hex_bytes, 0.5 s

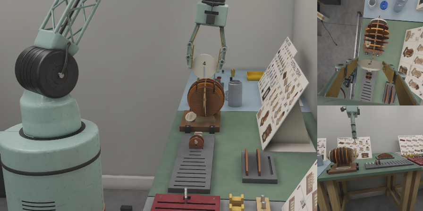R 168 430 1922, -14 99 0, 98 14 -14, 97. Base. Camera 700, -1 29 96, 100 3 0

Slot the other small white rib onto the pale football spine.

8B0855A128008008007FC800800800
